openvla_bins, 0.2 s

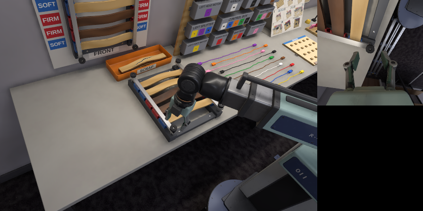R 65 62 789, -14 63 77, 78 55 -30, 60. Base. Camera 1517, 14 -62 -77

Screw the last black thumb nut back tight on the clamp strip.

131 115 112 128 128 128 158 128 128 128
